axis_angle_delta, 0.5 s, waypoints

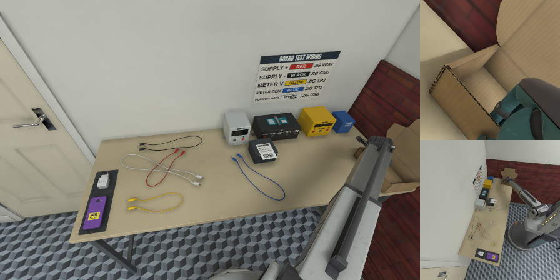R 636 -637 42, -1 1 -100, 29 -96 -1, 0, tips 15 39 122, 21 55 121, 3 52 123, -12 49 120, -27 50 106. Base. Head 0 46. Camera 34 169 849, 69 0 -72, 0 -100 0

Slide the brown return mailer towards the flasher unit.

position: 0.0 0.0 0.0; rotation: -0.92 -0.22 -0.33 0.2; gripper: 0.9; thumb: 0.0 -0.6 0.0; index: 0.0 0.6 0.2; middle: 0.0 0.7 0.0; ring: 0.0 0.6 0.1; little: -0.1 0.7 0.1
base: 0.0 0.0 0.0
head: -0.1 0.0
